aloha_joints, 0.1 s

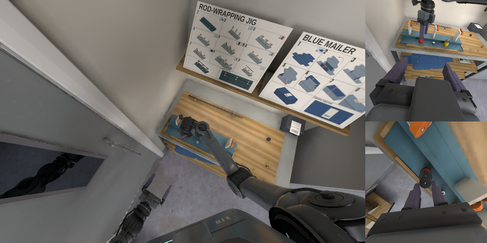R joints 5 0 -14 84 -38 -88 -144, 424 -111 109, 0 0 -100, 27 -96 0, 30. L joints -52 31 -15 120 -16 4 -2, 200 104 201, 60 -68 -42, -75 -66 0, 94. Torso joints 650. Base. Camera 213 -17 957, 34 -11 -93, -31 -95 0
[-0.903, 0.547, -0.267, 2.089, -0.279, 0.065, -0.035, 1.00, 0.090, -0.001, -0.241, 1.460, -0.660, -1.538, -2.518, 0.32, 0.650, 0.000, 0.000, 0.000]

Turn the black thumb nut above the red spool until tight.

[-0.900, 0.545, -0.268, 2.088, -0.279, 0.064, -0.035, 1.00, 0.123, -0.004, -0.226, 1.422, -0.664, -1.533, -2.528, 0.32, 0.650, 0.000, 0.000, 0.000]
